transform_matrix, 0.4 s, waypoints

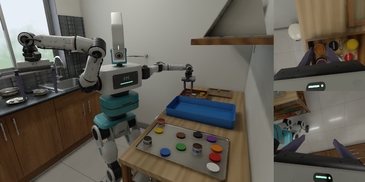R 139 -506 359, 0 0 -100, 0 -100 0, 128. L 84 810 55, -6 17 -98, 92 38 1, 56. Base. Camera 1034 -586 614, -76 57 -32, 61 79 -3
right matrix: 1.000 0.000 -0.001 0.139 0.000 -1.000 -0.001 -0.506 -0.001 0.001 -1.000 0.359; gripper: 0.128
left matrix: -0.375 0.925 -0.059 0.084 0.910 0.380 0.166 0.810 0.176 0.009 -0.984 0.055; gripper: 0.056
base: 0.000 0.000 0.000

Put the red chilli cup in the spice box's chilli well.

right matrix: 1.000 0.000 -0.001 0.138 0.000 -1.000 0.000 -0.507 -0.001 0.000 -1.000 0.359
left matrix: -0.294 0.955 -0.042 0.110 0.939 0.297 0.172 0.773 0.177 0.011 -0.984 0.114; gripper: 0.062
